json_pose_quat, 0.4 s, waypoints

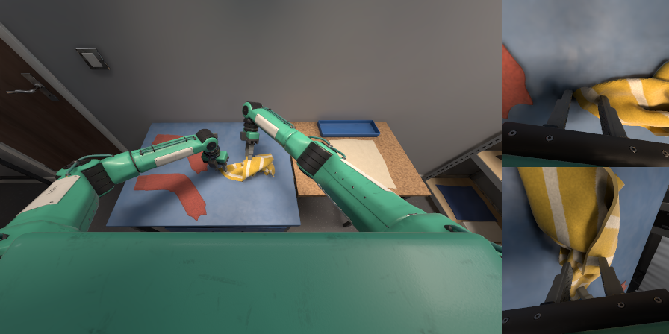R 606 11 256, -58 9 -81, -79 -30 53, 38. L 566 149 201, -2 -12 -99, -20 -97 13, 39. Base. Head 0 57. Camera 126 0 908, 54 0 -84, 0 -100 0
{"right": {"position": [0.606, 0.011, 0.256], "rotation": [0.145, 0.759, -0.574, -0.270], "gripper": 0.038}, "left": {"position": [0.566, 0.149, 0.201], "rotation": [0.063, 0.993, -0.099, -0.006], "gripper": 0.039}, "base": [0.000, 0.000, 0.000], "head": [0.001, 0.999]}

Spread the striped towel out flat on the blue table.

{"right": {"position": [0.601, 0.013, 0.250], "rotation": [0.146, 0.759, -0.574, -0.271]}, "left": {"position": [0.565, 0.150, 0.189], "rotation": [0.063, 0.993, -0.099, -0.005]}, "base": [0.000, 0.000, -0.001], "head": [-0.010, 1.002]}
